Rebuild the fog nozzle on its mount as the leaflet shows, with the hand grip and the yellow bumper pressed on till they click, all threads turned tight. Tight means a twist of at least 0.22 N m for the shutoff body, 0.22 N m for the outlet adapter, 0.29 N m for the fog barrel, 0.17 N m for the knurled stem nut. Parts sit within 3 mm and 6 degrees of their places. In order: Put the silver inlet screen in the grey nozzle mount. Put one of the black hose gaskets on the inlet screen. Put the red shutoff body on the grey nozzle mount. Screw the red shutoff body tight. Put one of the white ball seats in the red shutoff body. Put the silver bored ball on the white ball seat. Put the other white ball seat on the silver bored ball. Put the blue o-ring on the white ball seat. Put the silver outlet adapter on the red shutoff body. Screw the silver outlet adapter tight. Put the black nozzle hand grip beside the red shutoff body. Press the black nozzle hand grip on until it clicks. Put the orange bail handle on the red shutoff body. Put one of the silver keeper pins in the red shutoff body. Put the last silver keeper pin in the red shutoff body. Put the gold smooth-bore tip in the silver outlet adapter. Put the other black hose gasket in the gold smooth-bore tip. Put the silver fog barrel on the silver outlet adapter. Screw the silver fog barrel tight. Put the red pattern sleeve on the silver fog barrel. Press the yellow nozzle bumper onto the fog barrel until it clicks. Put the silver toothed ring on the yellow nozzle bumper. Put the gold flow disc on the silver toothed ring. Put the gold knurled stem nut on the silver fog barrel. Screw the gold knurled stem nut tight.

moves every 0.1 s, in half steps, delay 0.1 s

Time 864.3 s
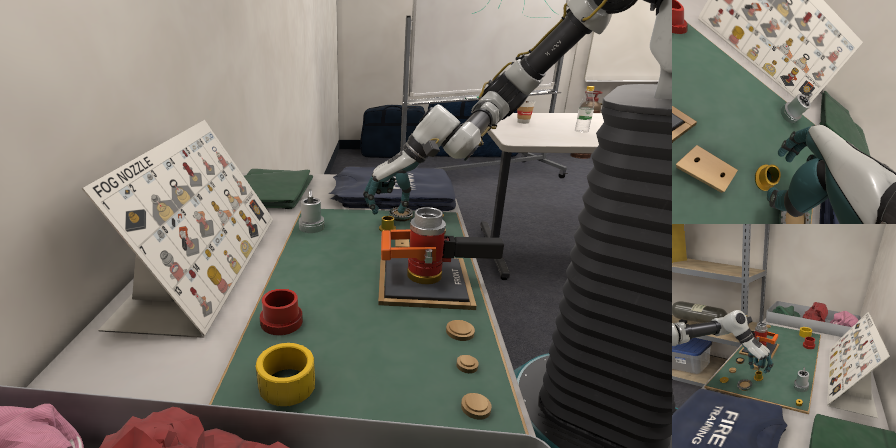C525 R529605502500600500401500513046t515517624i524577626m506577626r490540566l478539560e610550557

hold
hold
R503512497
R503528497502500502500
R502532498
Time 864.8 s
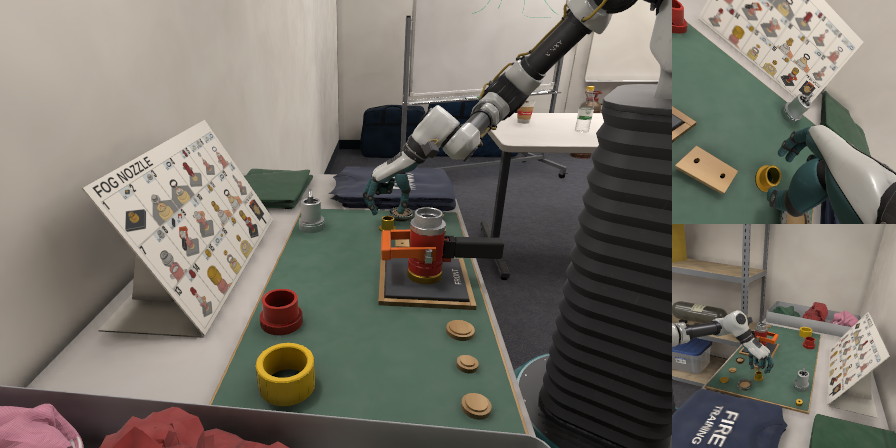C525 R529607502500600500401500513046t515517624i524577626m506577626r490540566l478539560e612552555

R502526498
R502514498
hold
hold
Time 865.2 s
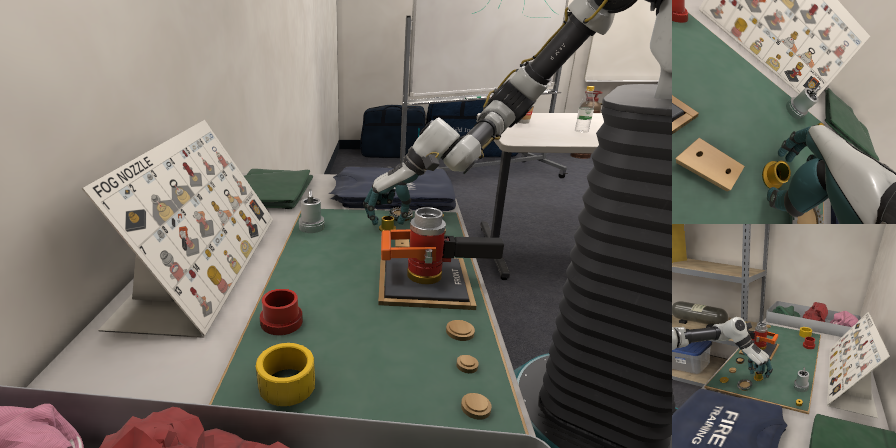C525 R529612502499600500401499513046t515517624i524577626m506577626r490540566l478539560e614554553

Rt500505500i500495500m500495500
hold
Rt500505500i500495500m500495500
Rt500504500i500495500m500495500
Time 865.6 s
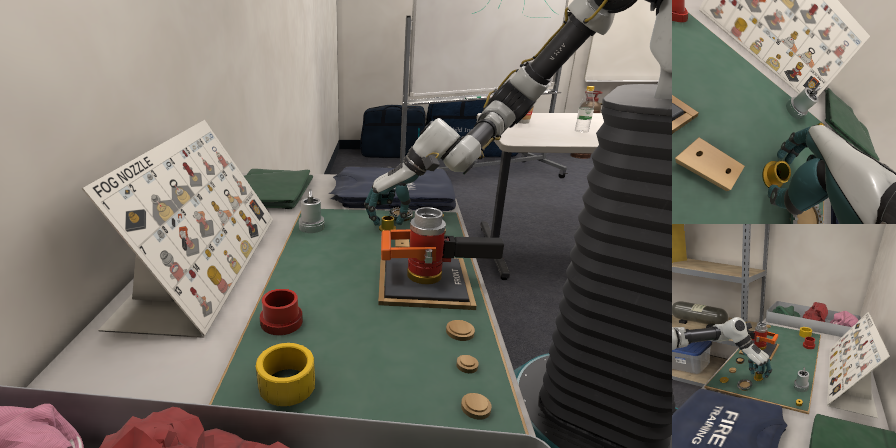C525 R529612502499600500401499513036t515521624i524572625m506572626r490540566l478539560e614554553

Rt500504500i500495500m500495500
Rt500504500i500495500m500494500
Rt500504500i500494500m500494500
Rt500504500i500494500m500494500
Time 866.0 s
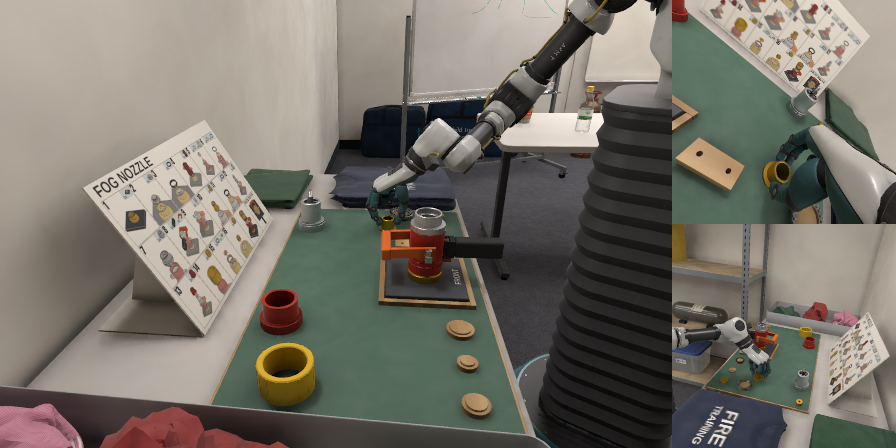C525 R529612502499600500401499513026t515525625i524566626m506566626r490540566l478539560e614554553

Rt499500500i500494500m500500499
Rt500506498i500498499m500497498l501500499
Rt501512497i499497498m500495498r500501498l501500497
Rt502515496i499496498m500494498r500500497
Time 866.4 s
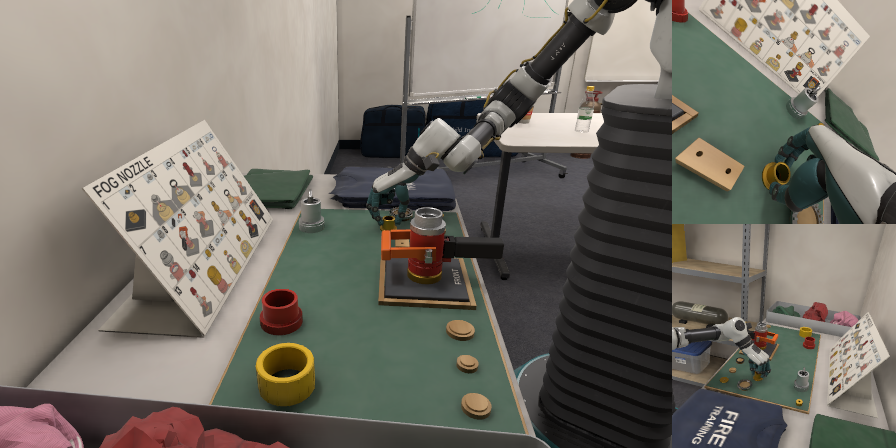C525 R529612502500600500401499513024t515525624i524564625m506565625r490540565l479539559e614554553

Rt501511498i499496499m500495499r500500497l501500497
Rm500495498r500500497l501500497
Rr500500497
Rm500494498r500500497l500500498
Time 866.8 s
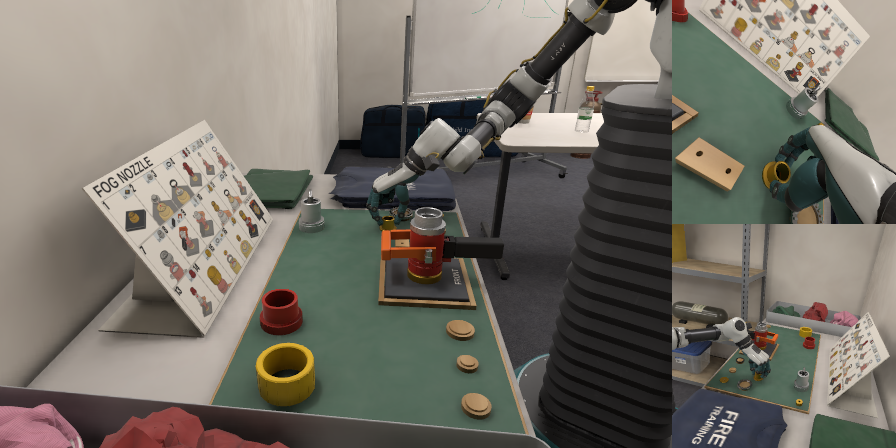C525 R529612502499600500401499513024t515526624i524564625m506565625r490540561l479539555e614554553

R500498498t501511497i499495498r500501497l500500498
R500494498t501512497l500501498
R501480496r500501498l500501498
R503460495r500501498
R506438483l500501499
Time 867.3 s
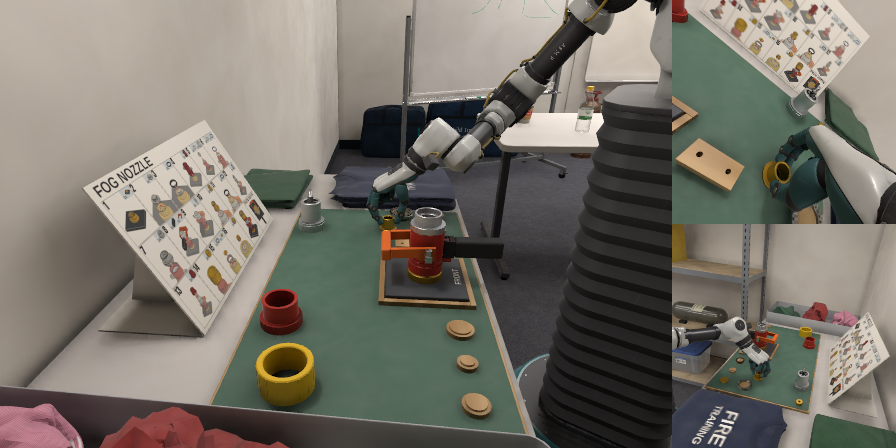C525 R529610501500600500401500513024t515526624i524564625m506565625r490541558l479540552e613552554

R507426467t501513497i499494499m500493498r500501499l500501499
R510418445t501514496m500493497r499501499
R513418429l500501499
R515426419i499493498r500501499
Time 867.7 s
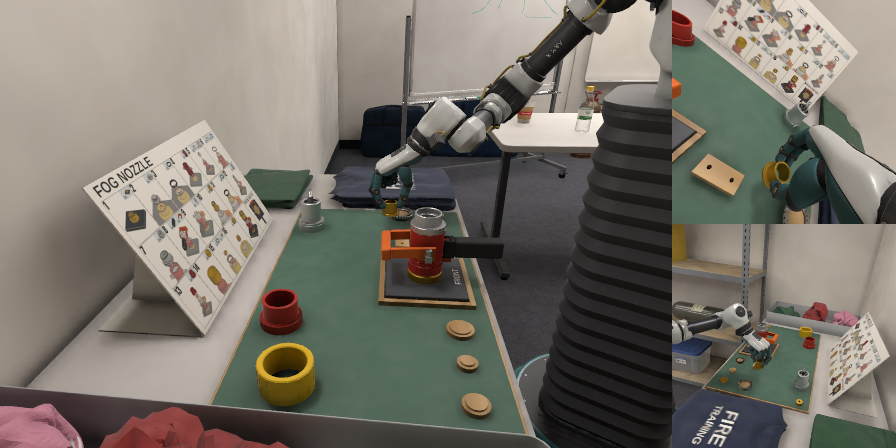C525 R530595494499600500401499513023t516526624i524564625m506565625r490542556l478541551e610553549

R516430415r500501499
R517436412
R517438410
R518444406
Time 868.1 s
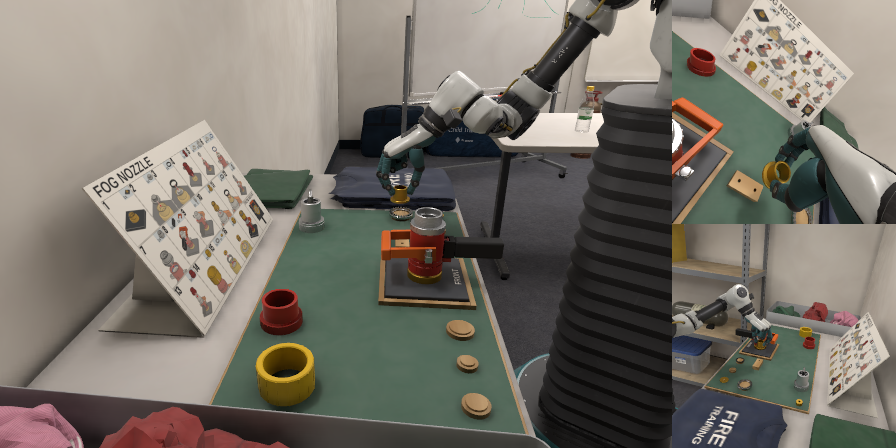C525 R533582477499600500401499513023t515526624i524564625m506565625r490543556l478542551e611560526

R518448406
R518454404
R520460404
R520468406500498500500
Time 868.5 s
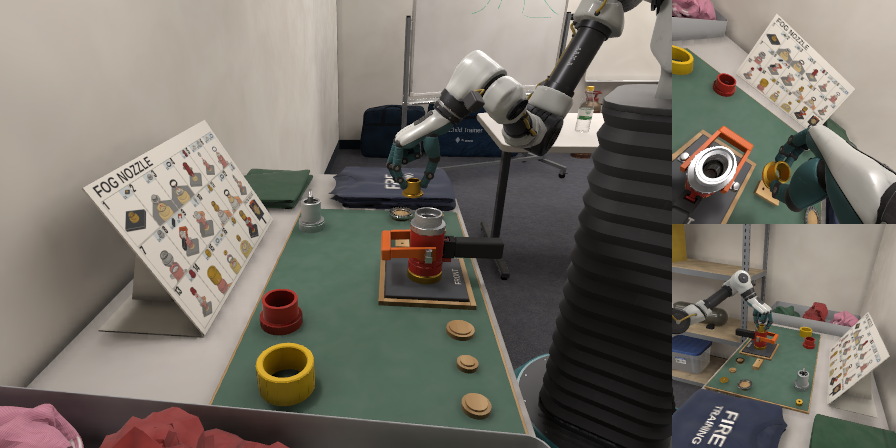C525 R537572457500600501401500513023t515526624i524564625m506565625r490543556l478542551e615560500

R518482418
R513500439
R510514461
R506512483
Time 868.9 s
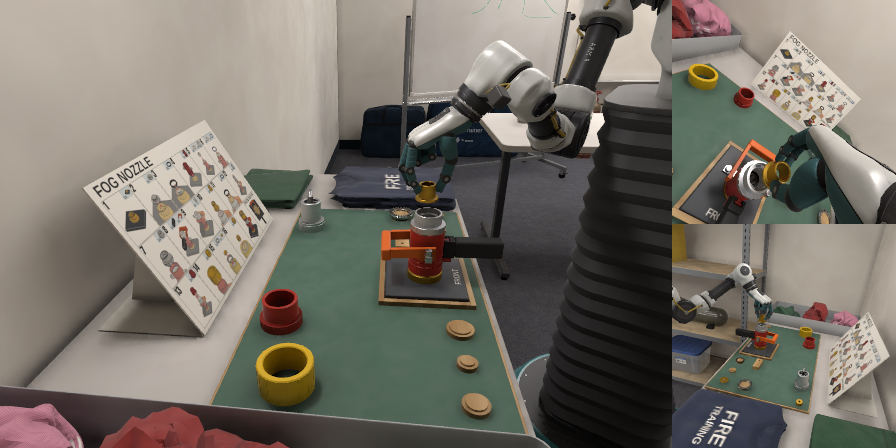C525 R540571442500600501401500512023t515526624i524564625m506565625r490543556l478542551e618557487

R503502495498500502500
hold
hold
hold
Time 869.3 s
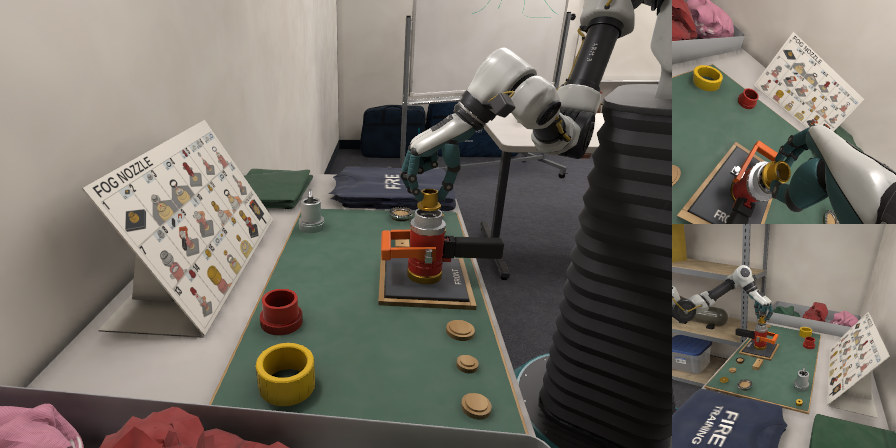C525 R540572440499600500401499512023t515526624i524564625m506565625r490543556l478542551e619557486

hold
R506496501
hold
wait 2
R502504500502500500500
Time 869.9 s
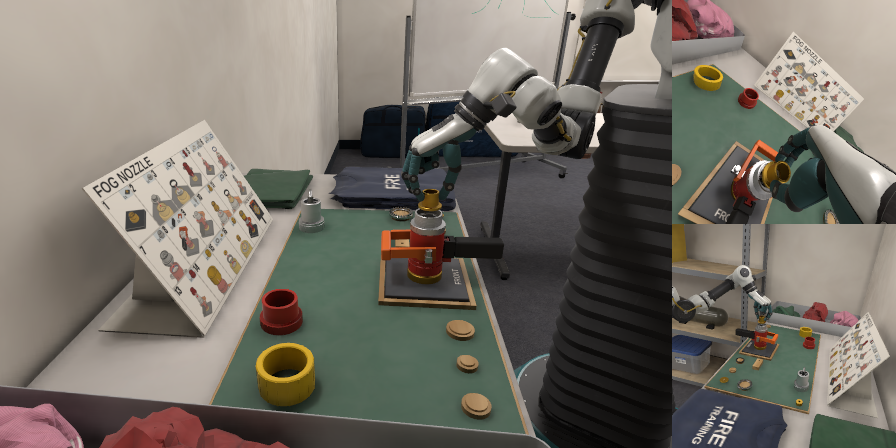C525 R540572440499600500401499512023t515526624i524564625m506565625r490543556l478542551e619558487

R502510500
R504508501502500502500
hold
hold
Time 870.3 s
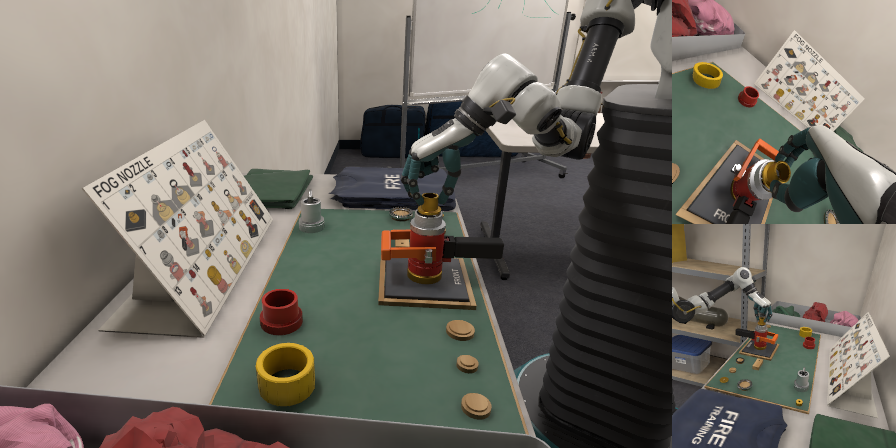C525 R540574441499600501401498512023t515526624i524564625m506565625r490543556l478542551e620558487

hold
R502498500
R502500500
hold
hold
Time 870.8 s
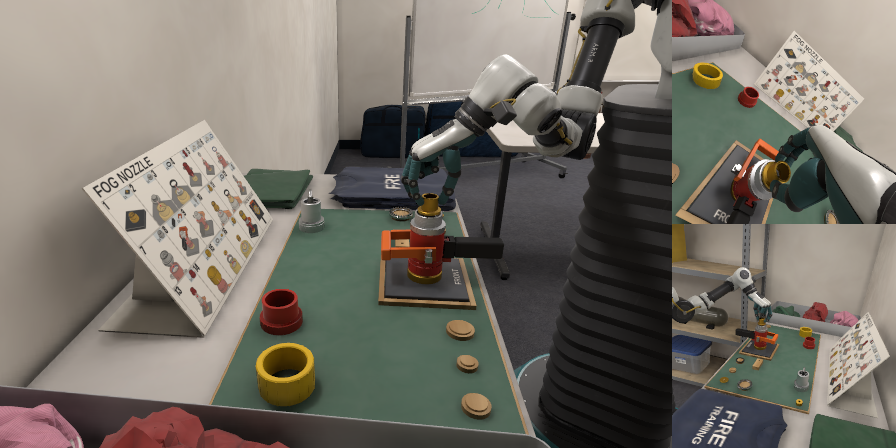C525 R540575441498600501401498512023t515526624i524564625m506565625r490543556l478542551e620558487

hold
R502506500
R502514500
R504512501
R504502501
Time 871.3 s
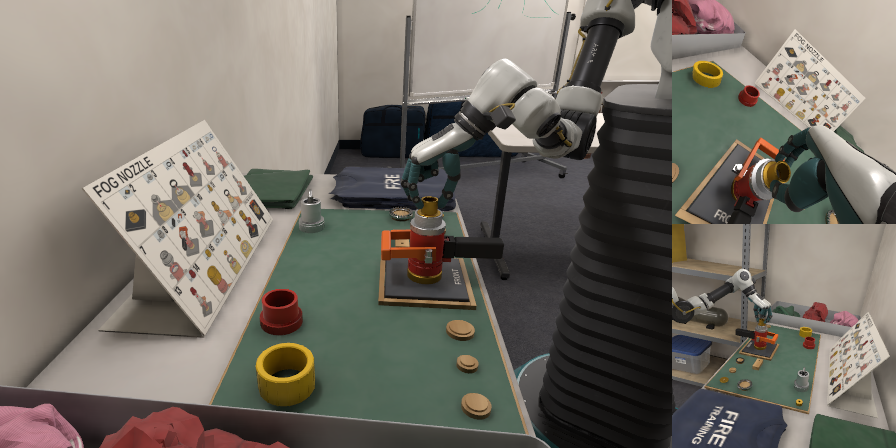C525 R540577441498600501401498512023t515526624i524564625m506565625r490543556l478542551e621559488

hold
R502496500
Rt501510498i499495499m500495499
Rt500504499i500498499m500498499
Rt500499500i500501500m500501500
Rt500497500i500503500m500503500
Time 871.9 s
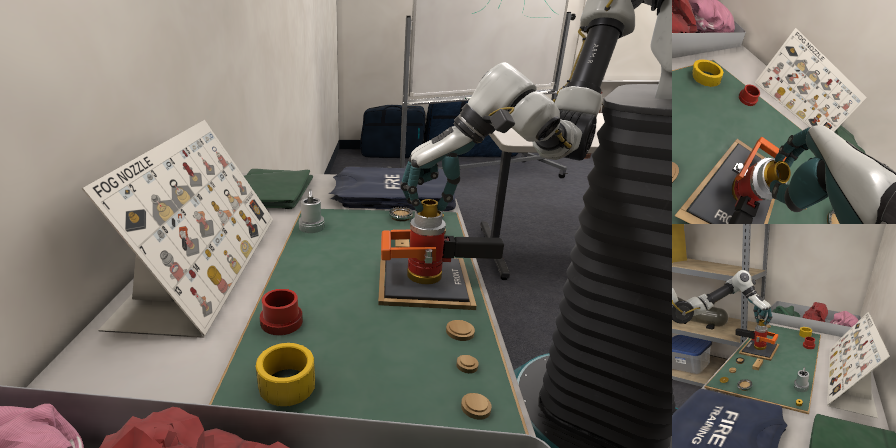C525 R540577441498600501401498512025t515525624i524565625m506566625r490543556l478542551e621559488

Rt500495500i500505500m500505500
Rt500492500i500510500m500509500r500500503l500498504
Rt500496500i500507500m500507500r500499503l500499503
Rm500504500r500498507l501498506
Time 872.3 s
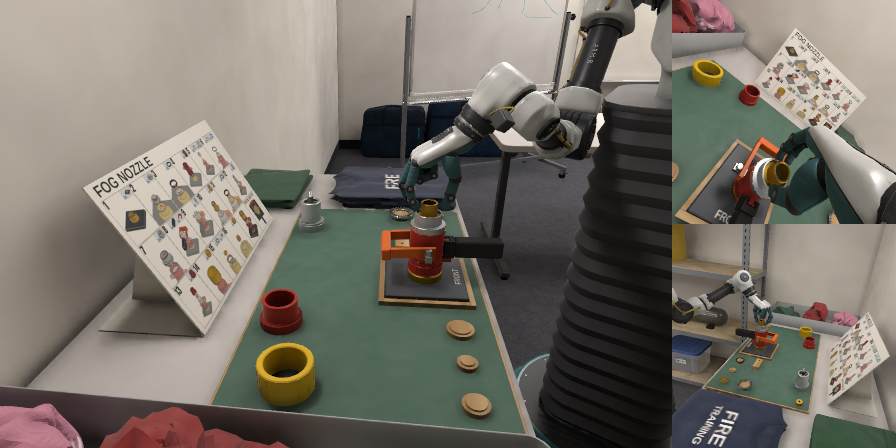C525 R540577441498600501401498512041t515519624i524574625m506574626r490542558l478540553e621559488

R504494501r500499503l501500503
R504474501r500500502l500500503
R507456506500498500500t500494500i499506500m500505500r500500502l500500502
R518460532500490500500t500492500i499509500m500508500
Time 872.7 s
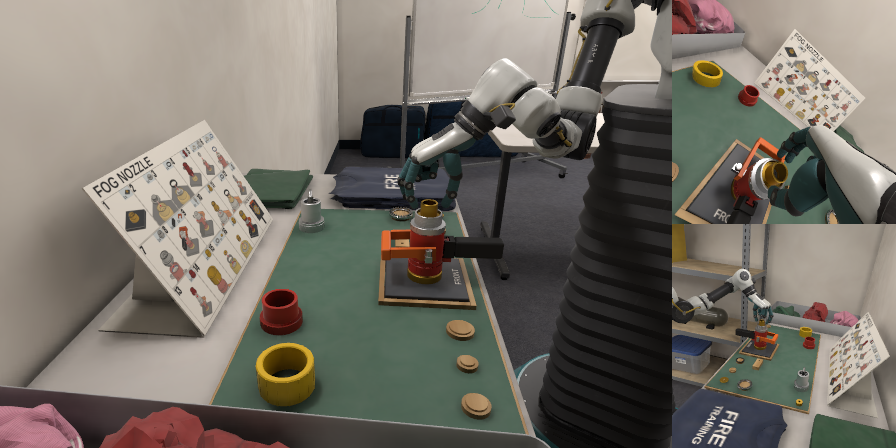C525 R540573441498600501401498511043t515518624i524576625m506576626r490541562l478540557e620558487

R531482564500484498500r500500502
R543514585500482498500r500500502l501500501
R544538589498484500500r500500502
R543558585498488500500
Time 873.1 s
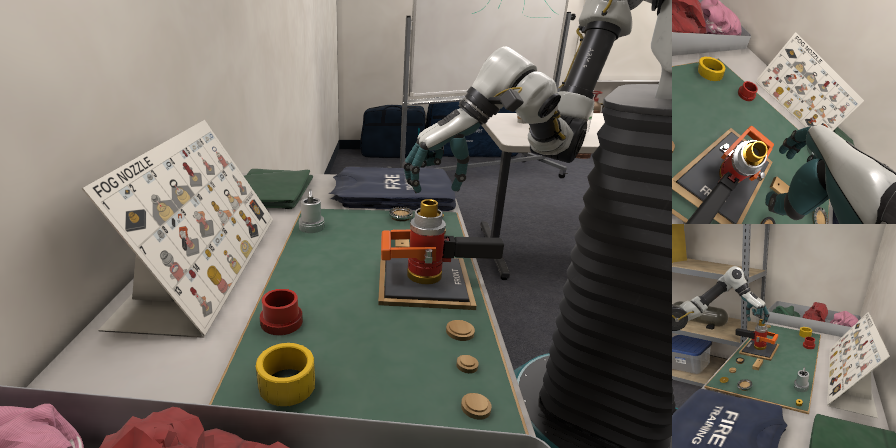C525 R547575456499600500400499500057t515511624i523583625m506583626r490541565l479540559e623565505

R540568580500488498500r500499501l500499501
R536576569500490498500
R532584562500490500500
R524586548500490500500
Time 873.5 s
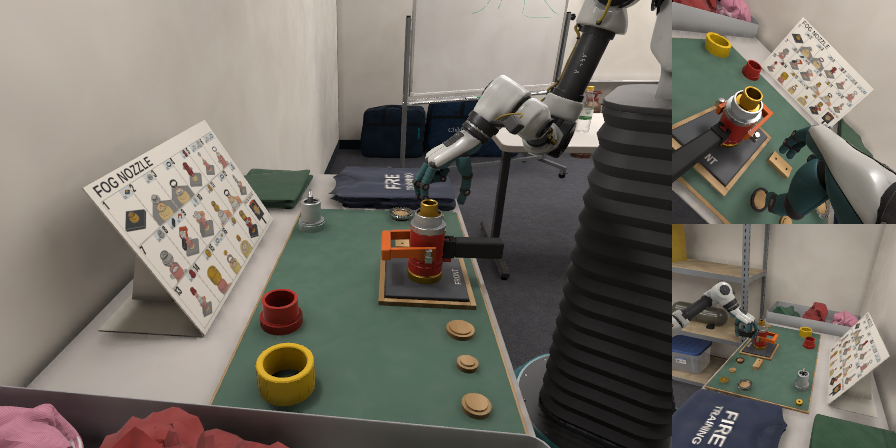C525 R555591471499600500400499492057t515511624i523583625m506583626r490540566l478539560e631567530

R519584535500490500500
R510570519500492500500
R506556509500494500500
R502530500
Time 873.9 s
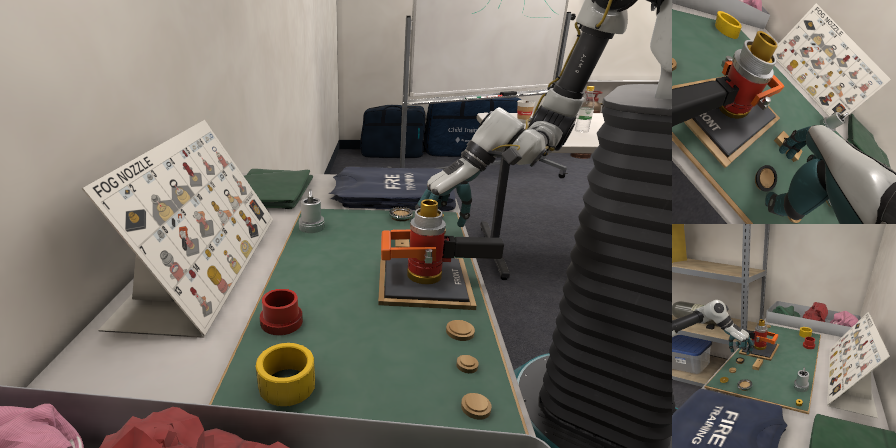C525 R557606476500600500401500486057t515511624i523583625m506583626r490540566l478539560e636567539

hold
R500496498500500500500
hold
hold
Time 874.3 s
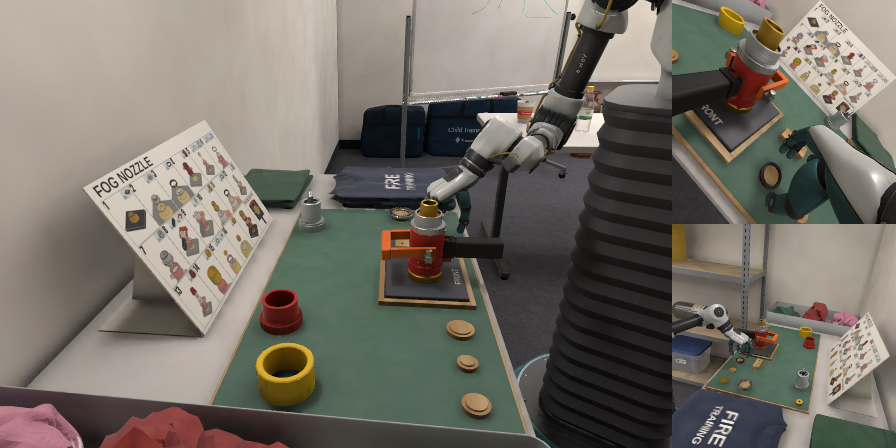C525 R557607477500600500401500486057t515511624i523583625m506583626r490540566l478539560e636567539

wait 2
R501498496
R499498496
R499498496
hold
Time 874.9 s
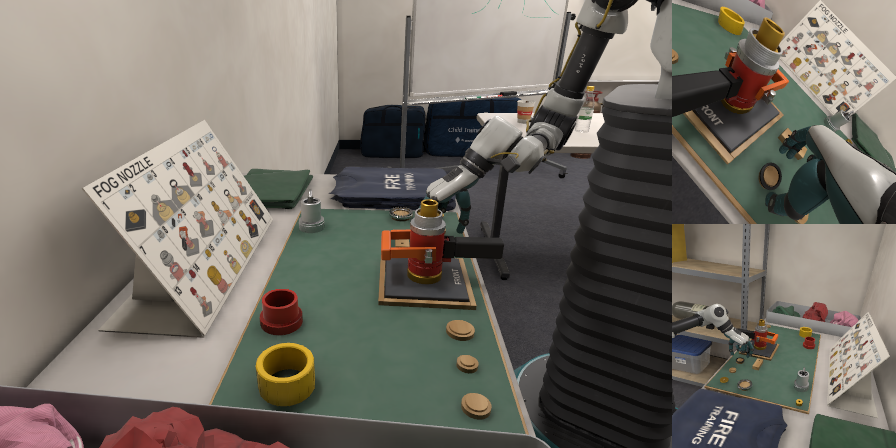C525 R557607476500600500401500486057t515511624i523583625m506583626r490540566l478539560e636567539

hold
hold
R502514500
R504530501
R504534501
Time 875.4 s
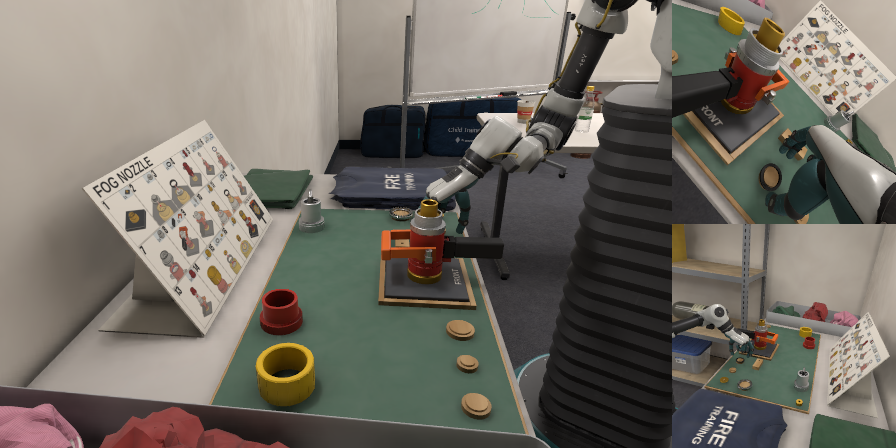C525 R557610476500600500401500486057t515511624i523583625m506583626r490540566l478539560e637567538

R502526498
R500514498
hold
hold
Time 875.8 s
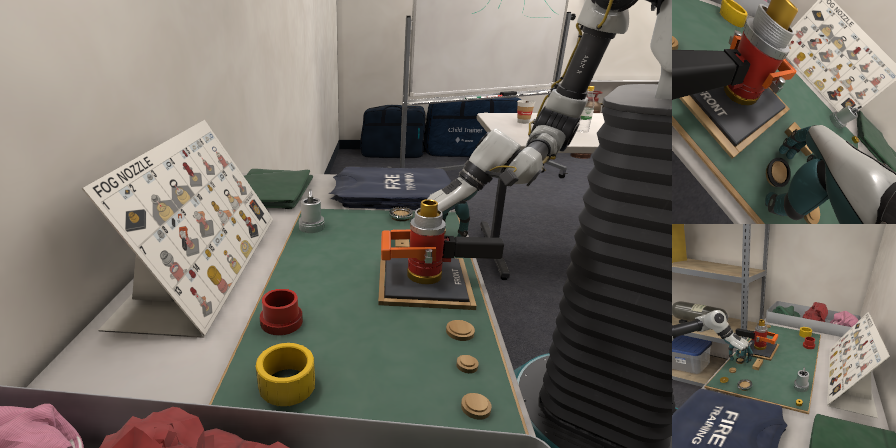C525 R557615477500600500401500486057t515511624i523583625m506583626r490540566l478539560e638567538

Rt500505500i500494500m500495500
Ri500490500
Rt500505500i500495500m500495500
Rt500504500i500495500m500494500
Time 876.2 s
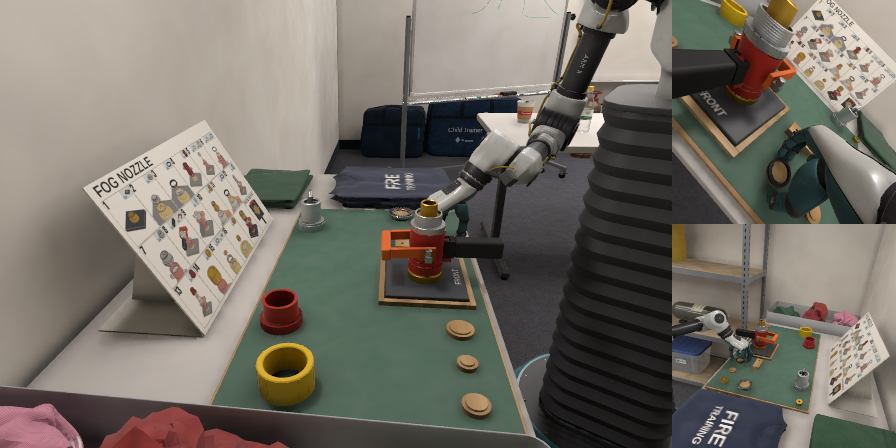C525 R557615477500600500401500486047t515515624i523575625m506578626r490540566l478539560e638567538

Rt500504500
Rt500504500
Rt500501500
Rt500504500i500497500m500497499r500500498l501501498
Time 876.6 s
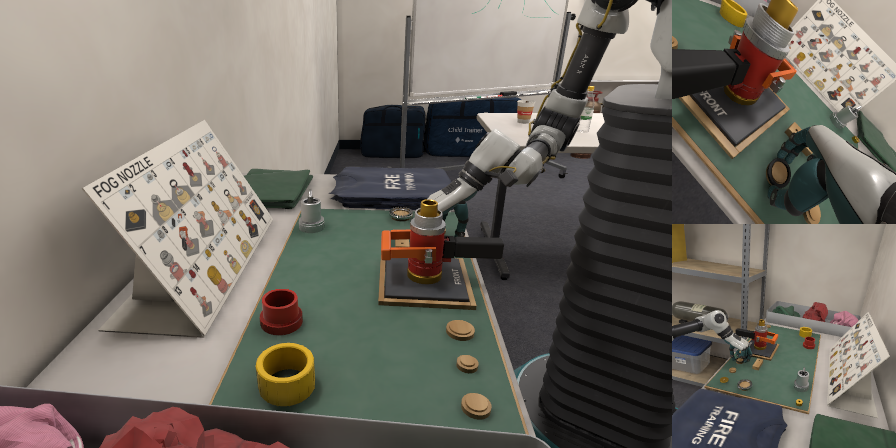C525 R557615477500600500401500486038t515520624i523572626m506573625r490540565l479539559e638567538

Rt500501500i500499500m500498500r500501500l501500500
Rt500505499i500497499m500497499r500501499l500500498
Rr500500497l500500498
Rt500504500r500500497
Rt500504500i500498500r500500497l500501498
Rt500505500m500497500r500501498l500501498
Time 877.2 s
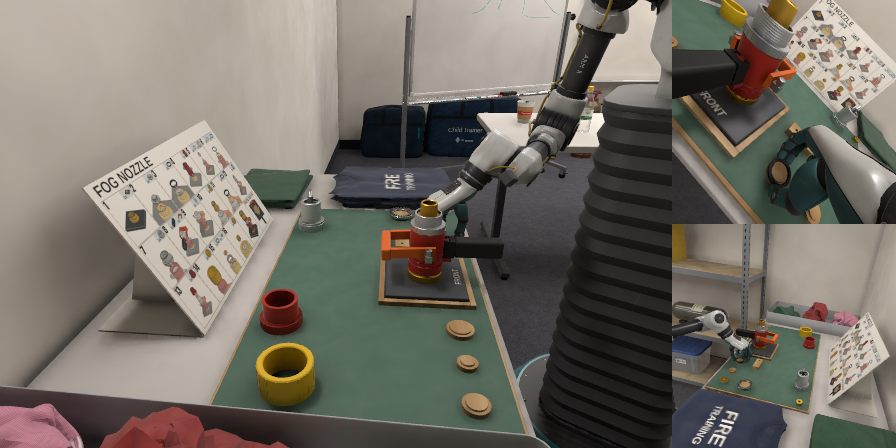C525 R557615477500600500401500486037t515520624i524571625m506572625r490540562l479539557e638567538

Rt500504499m500498500r500501498
R500494498t500503500
R500480498t500502500i500499500r499500500
R499462496m500499500r500500501l501500501
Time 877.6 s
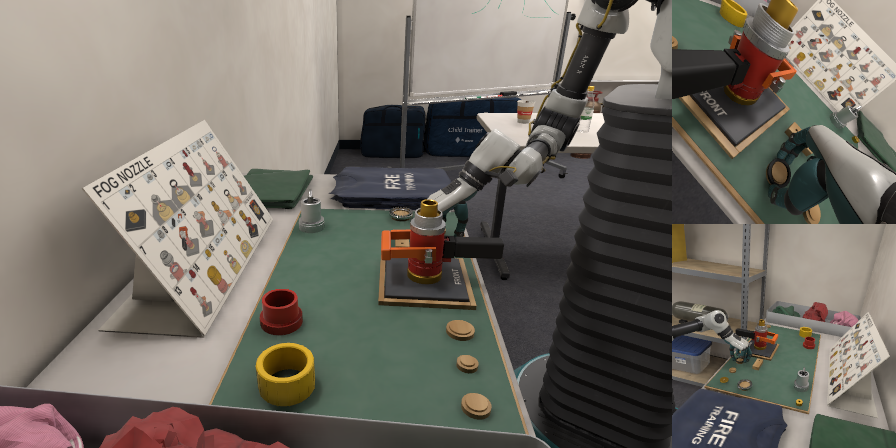C525 R557614477500600500401500486036t515520624i524571625m506572625r490541560l478540555e638567538

R494444482i500499500m500499500r500499502
R487430466i500498500m500498500l501499502
R481418455r500500502
R478414448
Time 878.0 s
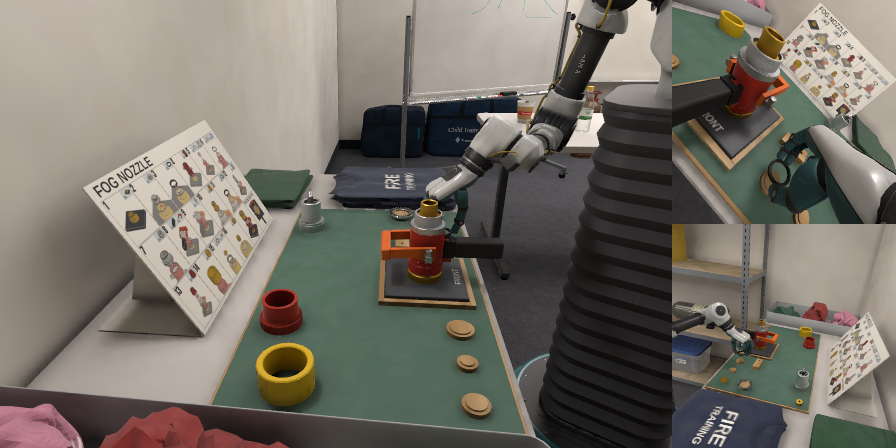C525 R555602472500600500401500486034t515521625i524570625m506570625r490540562l479540557e633567532

R475410444t500502500r500500501l500500501
R476412442
R474412441i500499500m500499500
R474416439
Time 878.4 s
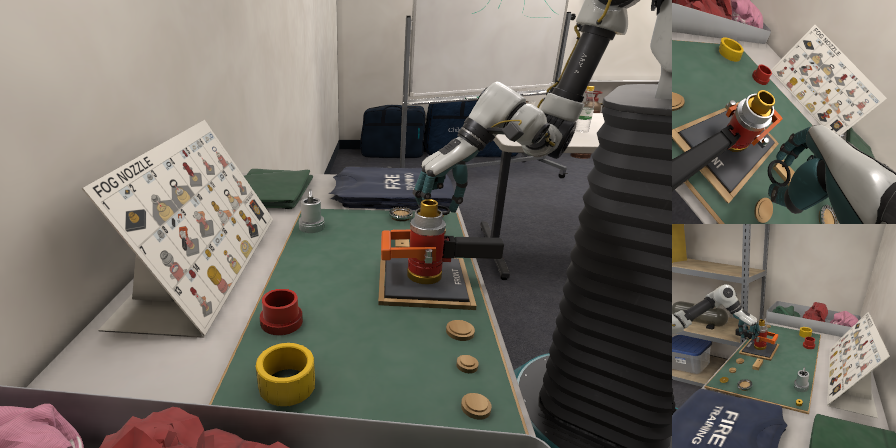C525 R550585461500600500401500486032t515522625i524569625m506569625r490541564l479539558e625566516

R473418437
R473426435i500499500m500499500r500500501
R471446433500498500500
R475474437t500502500i500499500m500499500
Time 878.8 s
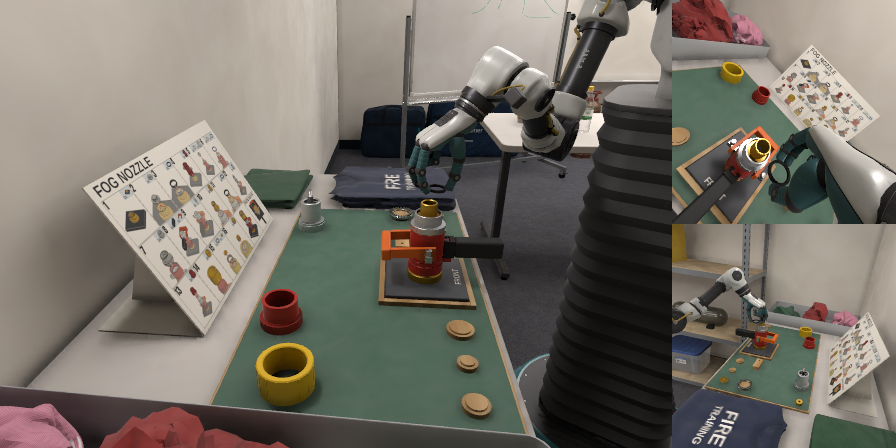C525 R544569448500600500401500486032t515522625i524569625m506569626r490540564l479539558e618561497

R482506457
R494526482i500499500
R501524496
hold
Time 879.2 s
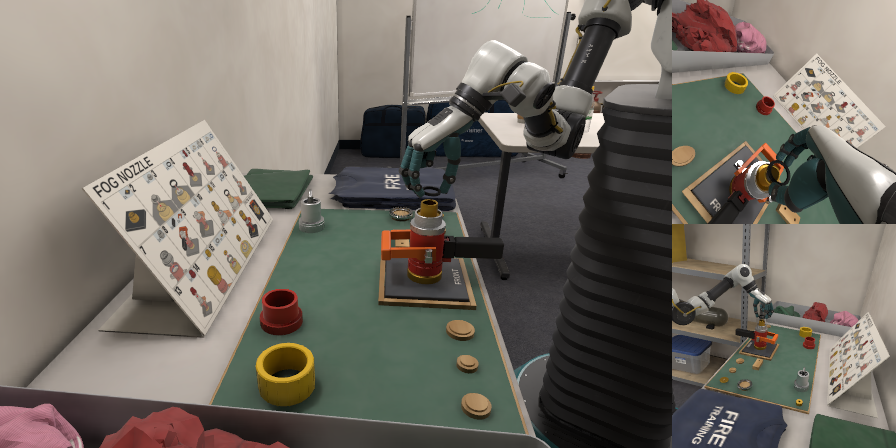C525 R540572441501600501401501485031t515523625i524568625m506569626r490541564l479539558e618559493

hold
hold
hold
hold
hold
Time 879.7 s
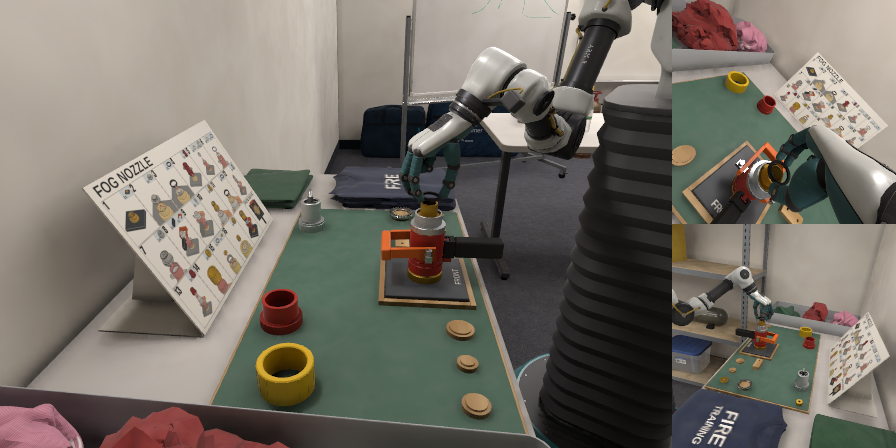C525 R540572441500600500401500485030t515523625i524568626m506568626r490541564l479539558e618559493

R503496503
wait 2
R504496501
hold
R504502501
R502510500
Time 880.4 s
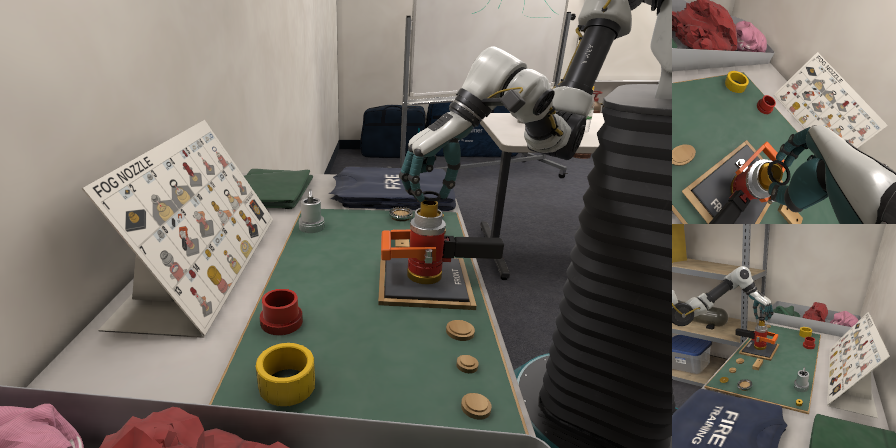C525 R540572441500600500401500485030t515523625i524568626m506568626r490541564l479539558e618560493

R502514500
hold
hold
hold
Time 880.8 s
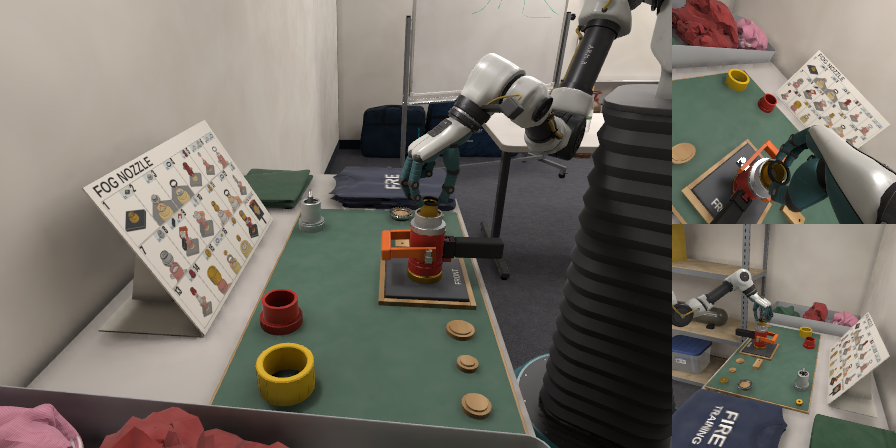C525 R540574441500600500401500485030t515523625i524568625m506568626r490541564l479539558e618560494

R502494498
R502492498
hold
hold
R502496500
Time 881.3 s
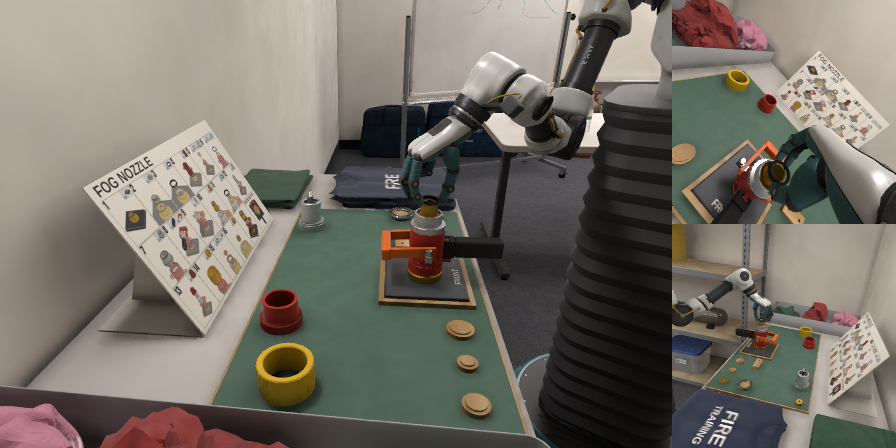C525 R540574441500600500401500485030t515523625i524568625m506568626r490541564l479539558e618560493

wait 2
Rt500501500
Rt500499500i500501500m500501500
Rt500496500i500504500m500504500
Rt500494500i500506500m500506500
Rt500492500i500509500m500509500r500500501l500500501
Rt500495500
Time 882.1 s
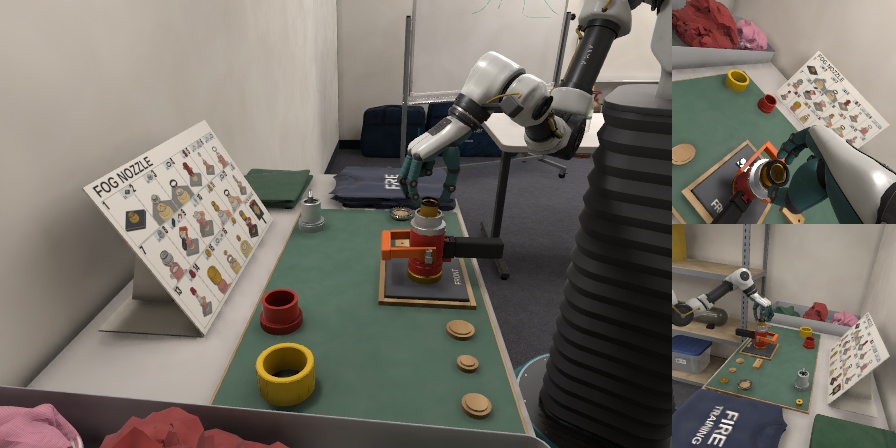C525 R540574441500600500401500485042t515517625i524574626m506575626r490540565l479539558e618560493

Rl500500501
Rr500500501
hold
Rl500500501
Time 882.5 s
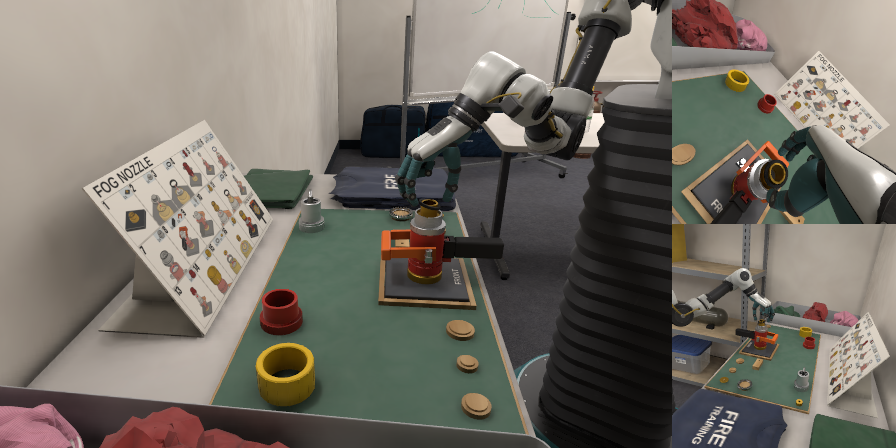C525 R540574441500600500401500485049t515515625i524578626m506579626r490540566l479539559e618560493

hold
hold
R500482500498500508500
R492466498497500516500t500495500i500506500m500505500
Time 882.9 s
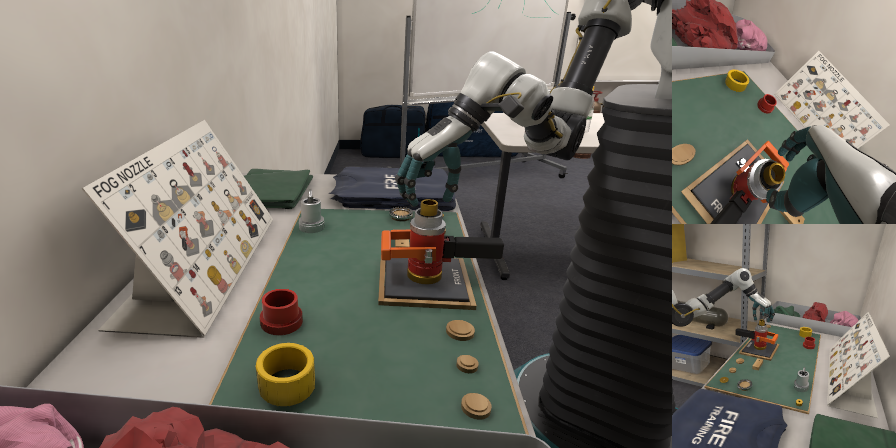C525 R540573441498600500401498485049t515515625i524578626m506579626r490540566l478539560e618560493

R478452497497500522500t500483500i500517500m500517500
R462448494497502526500t500474498i500523500m500527500
R453452492496502528500
R453460492496500528500i500511498
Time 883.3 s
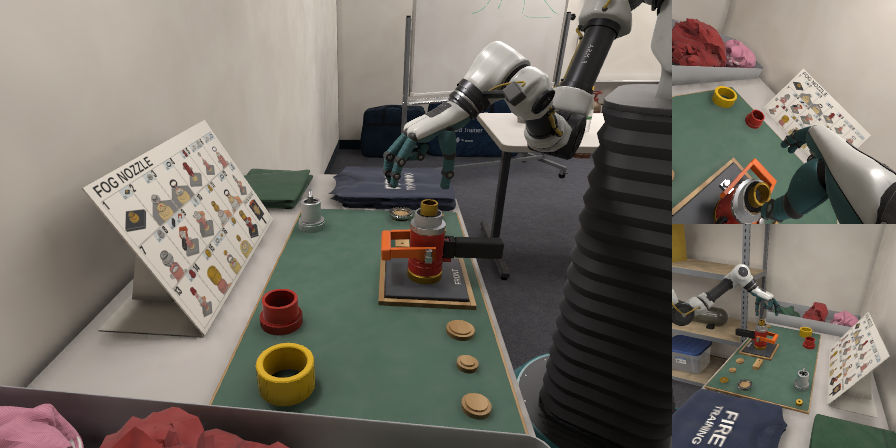C525 R532564440482598497403482486096t515492624i524602626m506604626r490540566l478539560e617559492

R460476494496500530500m500503499
R472492496496502528500
R490502498498502518500
R500500500498500508500
